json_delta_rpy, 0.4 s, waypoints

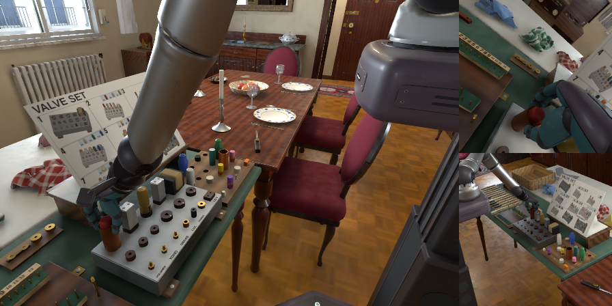R 596 255 128, 1 2 -100, 100 0 1, 29, tips 15 25 124, 24 68 125, 6 69 124, -10 43 56, -22 42 51. Base. Camera 183 541 558, 34 -81 -49, -92 -40 2

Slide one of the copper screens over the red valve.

{"arm": {"position": {"x": 0.5, "y": 0.7, "z": 2.3}, "grip": 0.35, "thumb": {"thumb_x": -0.1, "thumb_y": -3.6, "thumb_z": 0.2}, "index": {"index_x": -0.1, "index_y": 3.5, "index_z": 0.2}, "middle": {"middle_x": -0.4, "middle_y": 3.4, "middle_z": 0.4}, "ring": {"ring_x": -0.1, "ring_y": 0.2, "ring_z": -0.2}, "little": {"little_x": 0.4, "little_y": 0.0, "little_z": -0.1}}, "base": {"forward": -0.1, "left": -0.3, "turn_left": 0.0}}
